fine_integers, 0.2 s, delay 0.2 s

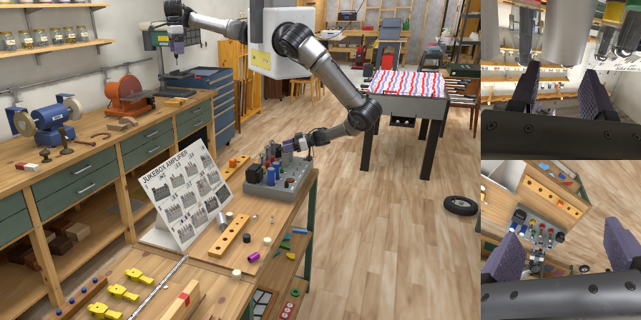R 415 -170 627, 0 0 -100, 0 -100 0, 94. L -19 54 176, 84 -46 -28, 48 88 0, 48. Base. Camera 735 1448 808, -32 -86 -41, -93 36 -2
41522,-17036,62719,-31410,3,8,9400,-1884,5387,17595,4597,18113,-3422,4750,0,0,0

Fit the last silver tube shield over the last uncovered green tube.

41541,-17028,62710,-31411,2,11,9400,6103,11023,20437,1442,21107,-792,4749,-9,-12,1
